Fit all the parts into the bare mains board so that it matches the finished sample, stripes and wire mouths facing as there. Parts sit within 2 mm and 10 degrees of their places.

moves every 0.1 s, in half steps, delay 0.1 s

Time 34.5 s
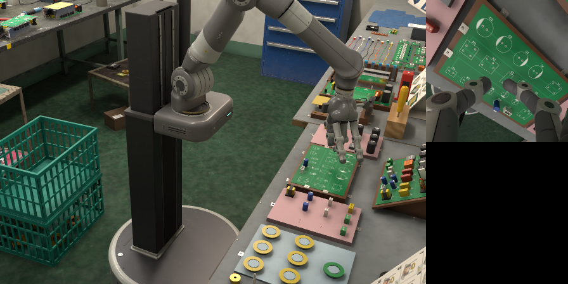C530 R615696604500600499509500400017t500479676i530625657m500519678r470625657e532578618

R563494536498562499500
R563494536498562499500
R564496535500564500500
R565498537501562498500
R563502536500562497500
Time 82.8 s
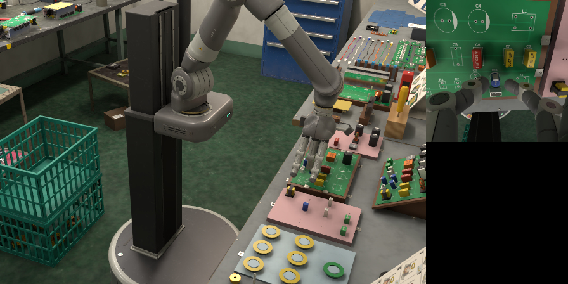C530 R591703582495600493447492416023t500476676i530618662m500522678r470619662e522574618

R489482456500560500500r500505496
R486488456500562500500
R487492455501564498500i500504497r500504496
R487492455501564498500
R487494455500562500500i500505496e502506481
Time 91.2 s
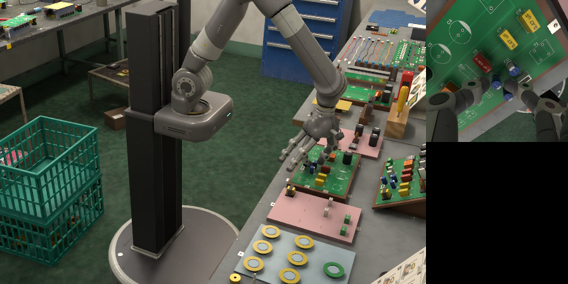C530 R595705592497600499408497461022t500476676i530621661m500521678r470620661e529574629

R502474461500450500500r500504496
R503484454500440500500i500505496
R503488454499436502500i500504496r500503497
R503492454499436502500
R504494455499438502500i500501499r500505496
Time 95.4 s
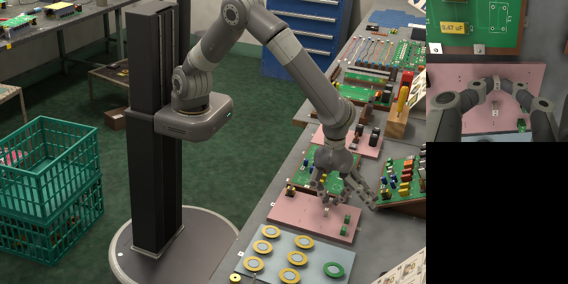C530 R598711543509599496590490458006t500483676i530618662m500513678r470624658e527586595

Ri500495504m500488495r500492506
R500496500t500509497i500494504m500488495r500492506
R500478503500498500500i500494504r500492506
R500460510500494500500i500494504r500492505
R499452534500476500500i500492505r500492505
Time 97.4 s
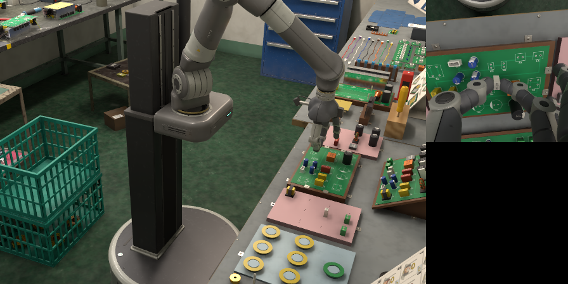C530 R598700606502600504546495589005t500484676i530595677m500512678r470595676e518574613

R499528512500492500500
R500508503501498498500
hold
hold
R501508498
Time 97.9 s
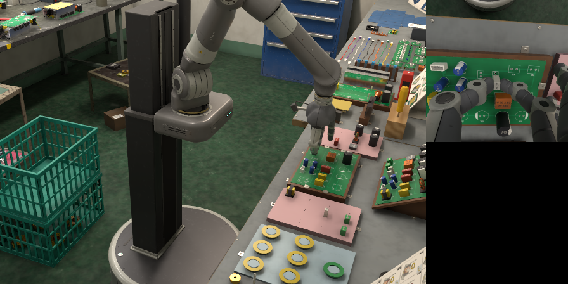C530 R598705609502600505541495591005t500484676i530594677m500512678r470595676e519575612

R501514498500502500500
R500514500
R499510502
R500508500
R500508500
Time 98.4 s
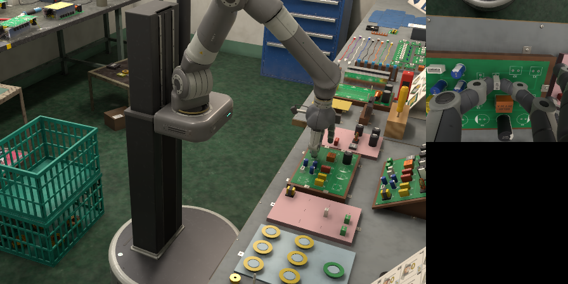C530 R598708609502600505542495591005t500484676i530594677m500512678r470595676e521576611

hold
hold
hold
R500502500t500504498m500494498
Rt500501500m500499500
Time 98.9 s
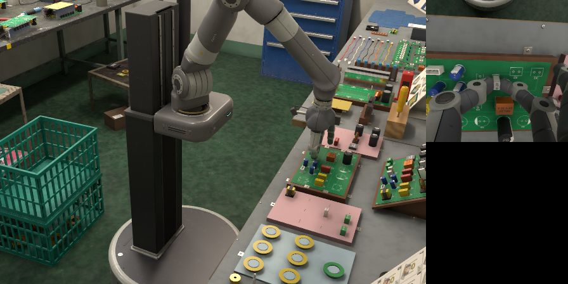C530 R598709609502600505542495591005t500484676i530594677m500513678r470595676e521576611

R500502500t500498500m500501500
Rt500497500m500502500
Rt500496500m500503500
Rm500503500
Ri500507497m500503500r500507497
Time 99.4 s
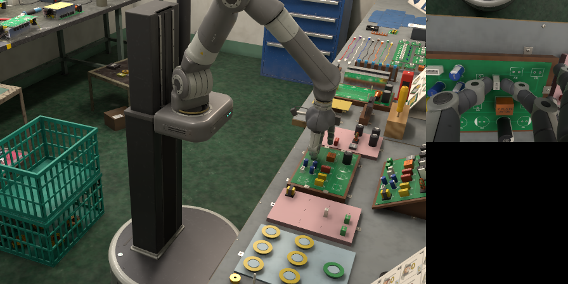C530 R598709609502600505542495591013t500480676i530594677m500516678r470595676e522576610

R498496499i500517491r500516492
R499478494t500499500i500521487m500502500r500517491
R501462486i500518487r500516490
R501464453i500512491r500514489
R503476418i500509493r500511491
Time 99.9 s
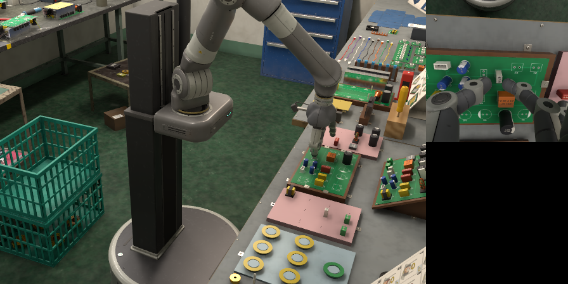C530 R599703604503600504542495591016t500479676i530619662m500519678r470617663e518575611

R502486400503500500500r500507494
R501490397i500503498r500504497
R501492397
R501496397e499526449
R503498396500500500500i500501499e500530447
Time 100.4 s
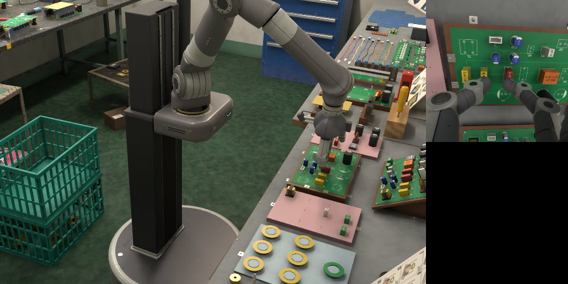C530 R599700575503600506541493591017t500479676i530624658m500519678r470625657e517580599

R503498396
R503500396
R503502396500500500500i500502498
R503502396501500498500
R501504397
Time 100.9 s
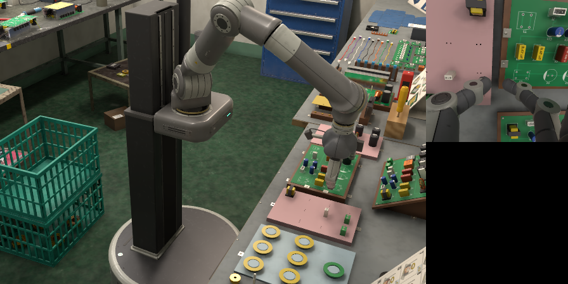C530 R600700543503600508541491591017t500479676i530623659m500519678r470625657e520590585

R501506397
R501508397
R503512398
R502516403
R502520426
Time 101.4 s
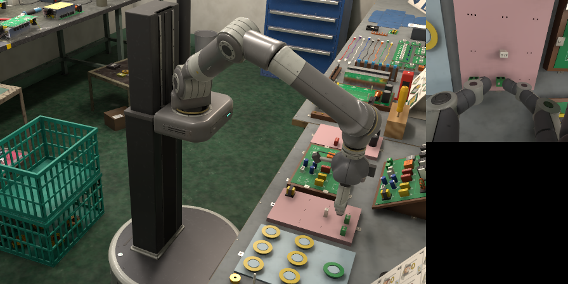C530 R601702518503600508541491591017t500479676i530623659m500519678r470625657e526606573

R502522451
R502514478
hold
hold
hold
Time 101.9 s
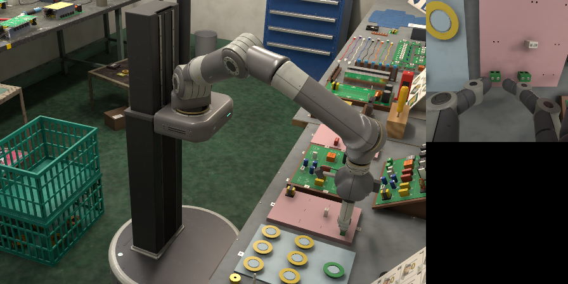C530 R601706511503600507541492591017t500479676i530623659m500519678r470625657e528612570

R500510500t500496500m500504500
R500520500t500494500m500506500
R500526500
R500524500
R500518500
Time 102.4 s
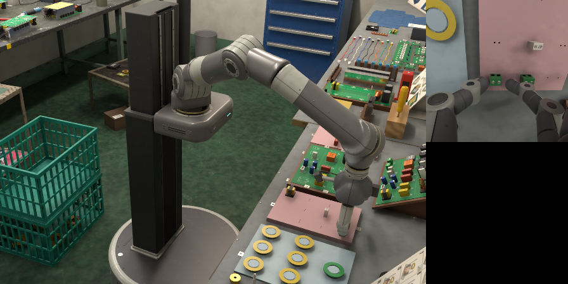C530 R601711511503600507541492591028t500474676i530623659m500524678r470625657e528613569

R500512500
hold
hold
R500502500t500504500i500502498m500495500
Rt500505500
Rm500494500
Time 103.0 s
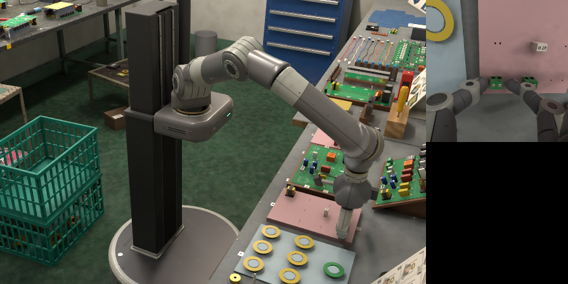C530 R601712511503600507541492591022t500476676i530622659m500521678r470625657e528614569

Rt500505500m500494500
Rt500505500m500494500
Rt500501500m500497499
Rt500504498i500501499m500492496r500498502
Rt500507497i500496503m500488494r500494505
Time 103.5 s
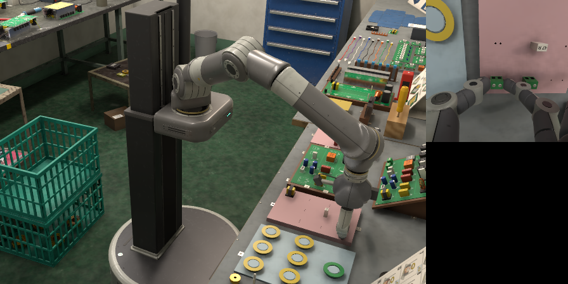C530 R601712511503600507541492591016t500478676i530621660m500517678r470624658e528614569

R500498500t500508497i500493506m500487495r500491508
R500480500t500509497i500492506r500492507
R501462506i500494504r500492506
R500456536i500495503r500492505
R502460570i500494504
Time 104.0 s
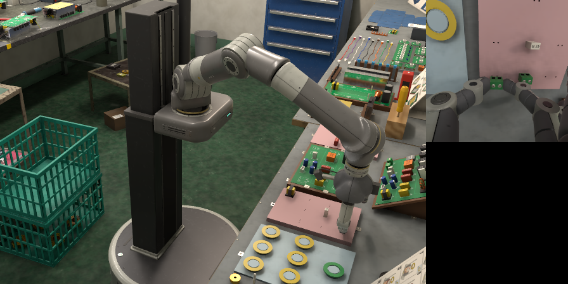C530 R601705516503600507541492591015t500479676i530609669m500517678r470607671e527609571

R501470590i500493504r500499500e475438536
R502482598
R503490601
R503490604i500495502
R502492602499500502500
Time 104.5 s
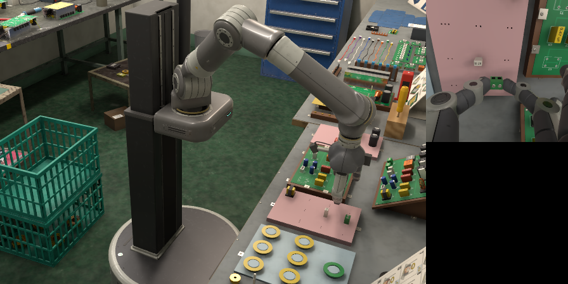C530 R601700544503600506541493591015t500479676i530600674m500517678r470602674e521593583

R503494601i500495502
R504496602i500495502
R503496601499498502500
R503496601
R503498604499500502500
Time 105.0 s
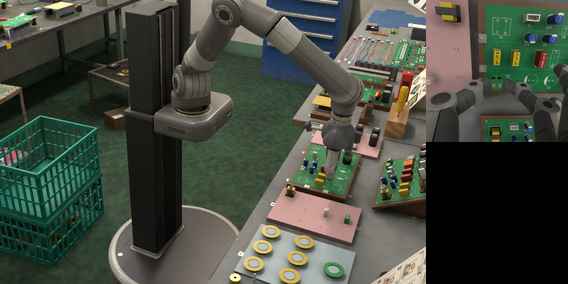C530 R602699573502600504541495591015t500479676i530595676m500517678r470602674e520582597

R502500602
R502502602
R502502602499500502500
R503504601
R504506602
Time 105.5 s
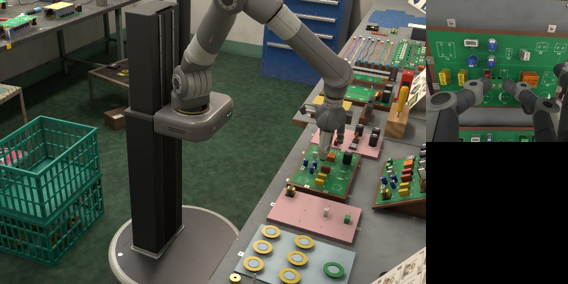C530 R602700601501600502541497591015t500479676i530595676m500517678r470602674e520576610

R503508601
R501510600
R502514595
R502520572
R502522547e516506499
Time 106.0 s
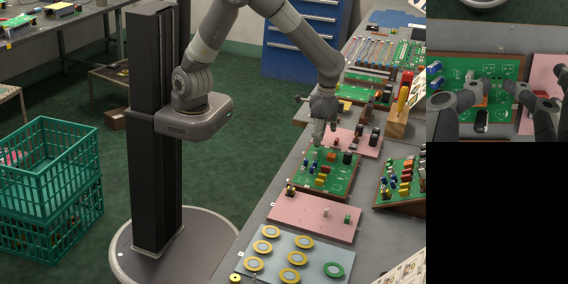C530 R603704624501600502541497591015t500479676i530595676m500517678r470602674e524575617

R500514523e508506493
hold
hold
hold
R500508500
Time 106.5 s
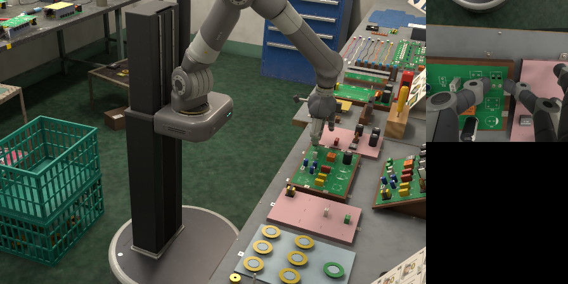C530 R603706627501600503541497591015t500479676i530595676m500517678r470602674e525575617

R500516500
R500516500
R500510500
R500508500
R500508500
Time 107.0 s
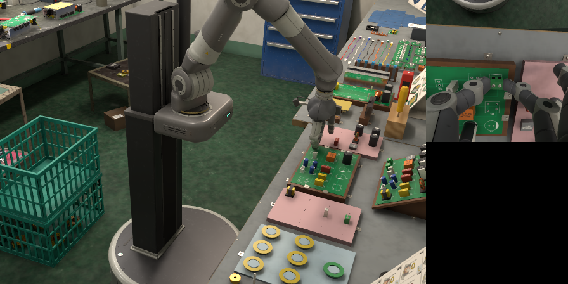C530 R603709627501600503541497591015t500479676i530595676m500517678r470602674e527577615

hold
hold
hold
R500502500t500504498m500494498r500503498
Rt500500501m500499500r500501500
R498502499t500498500m500501500
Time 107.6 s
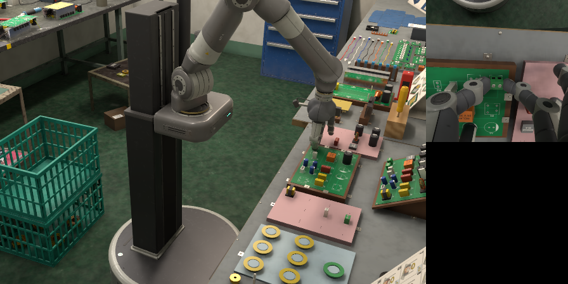C530 R603710627501600503541497591016t500478676i530595676m500518678r470601675e527577615

Rt500497500m500503500r500501499
Rt500496500m500504500
Rt500497500i500502499m500504500
Ri500514493m500503500r500511493
R500496500i500516491m500502500r500514491
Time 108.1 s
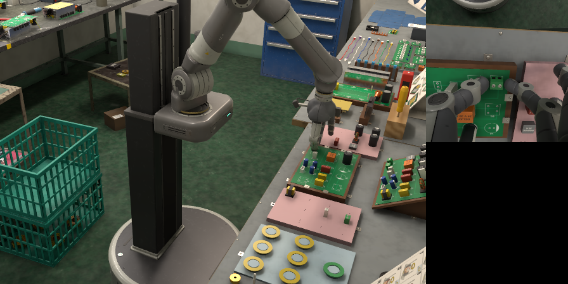C530 R603710627501600503541497591025t500474676i530603672m500523678r470607671e527577615

R502480501i500516490r500514490
R509464505i500514490r500510492
R535464520499500502500i500511492r500508493
R564474535i500508494r500509492
R581488543497500500500i500506496r500509492
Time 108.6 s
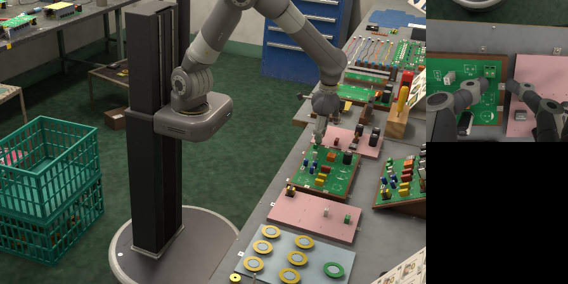C530 R613703632501600502541498591026t500474676i530621660m500524678r470619662e530577617

R579498541497500500500i500504497r500508493
R560510534i500502498r500503497
R540518521i500501499r500504496
R518512509498500499500r500502498
hold
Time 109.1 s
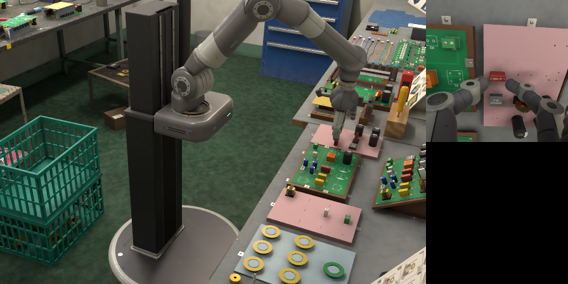C530 R625705639500600501541499591026t500474676i530625657m500524678r470625657e543585618

hold
hold
R500510500t500496500m500504500
R500522500t500493500m500507500
R500528500
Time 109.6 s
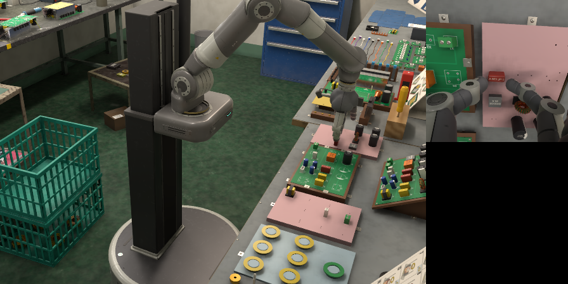C530 R625707639500600501541499591033t500471676i530625657m500527678r470625656e544585618

R498526499
R498518499
R500510500
R499506502
hold
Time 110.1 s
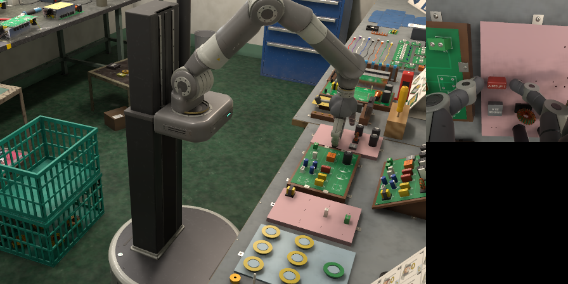C530 R624712639500600501541499591040t500467676i530625657m500531678r470625656e545587617

R500500500
hold
Rt500505500m500495500
hold
Rt500505500m500494500
Rt500505500m500494500
Rt500505500m500494500
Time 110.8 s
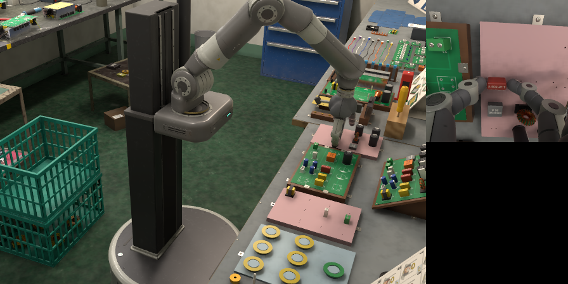C530 R624712639500600501541499591030t500472676i530625657m500525678r470625656e545587617

Rt500502499m500497499
Rt500504498i500497503m500493497r500496503
Rt500507497i500493506m500488495r500493506
R500496500t500509497i500493506m500486495r500493506
R500476500i500492506r500492506
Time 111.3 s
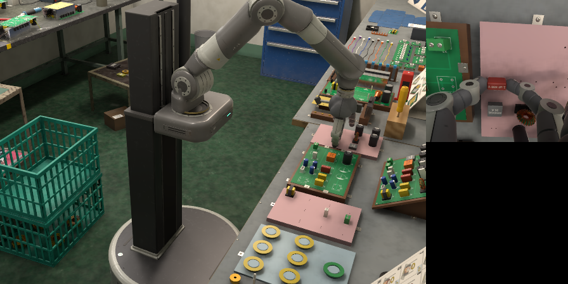C530 R624712639500600501541499591026t500473676i530620661m500523678r470620660e545587617

R500456500500504500500i500492506r500492506
R498450493500520500500i500492506r500492506
R494458485500540500500i500492505r500492505
R493474479500556500500i500492505r500492505
R492486478502564501500i500492505r500492505
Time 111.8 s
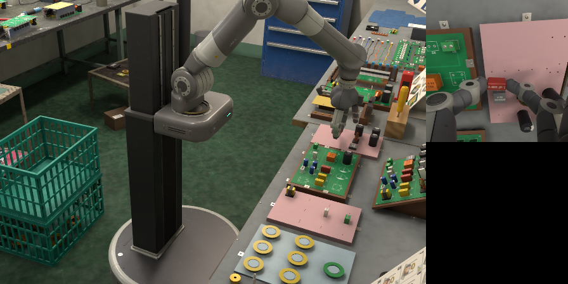C530 R624701636501600500565499576026t500474675i530607670m500523678r470607670e539582620

R492494478502566501500i500492505r500492505
R490494480500564500500i500494503r500493504
R490494480500564500500
R492496478500566500500
R493498477500566500500i500497501r500498500
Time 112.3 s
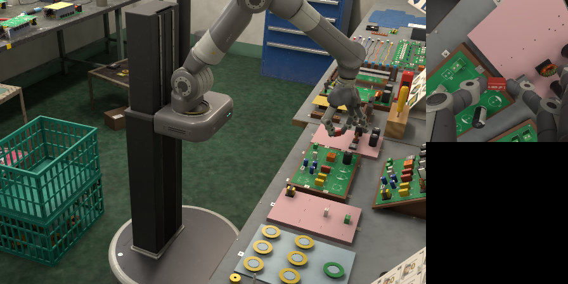C530 R621699630501600500598499522026t500474675i530599675m500523678r470598675e536579624

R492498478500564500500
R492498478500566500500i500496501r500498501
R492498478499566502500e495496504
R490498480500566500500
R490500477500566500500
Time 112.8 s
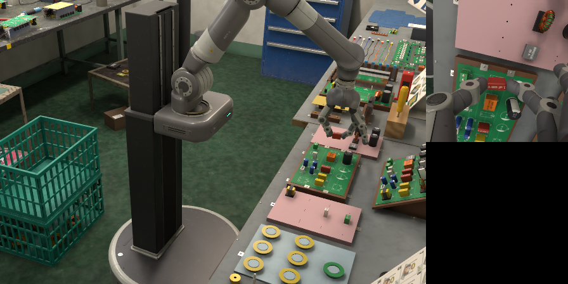C530 R619699625501600500593499465026t500474675i530594676m500523678r470596676e534577626

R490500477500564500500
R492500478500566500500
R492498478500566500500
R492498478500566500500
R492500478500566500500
